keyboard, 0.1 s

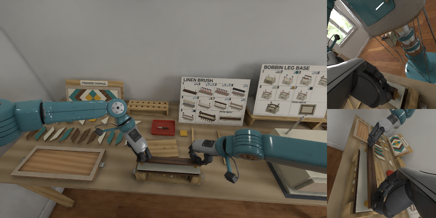R 140 502 248, 1 100 0, -77 1 64, 19, tips 14 29 124, 21 64 126, 4 62 125. L -97 501 263, 0 100 0, -79 0 62, 20, tips 15 -30 124, 21 -65 125, 4 -63 124. Base. Camera 1425, 0 67 74, 100 0 0

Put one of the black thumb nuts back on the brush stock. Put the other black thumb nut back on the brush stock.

R> e11 x15 L> e12 x15
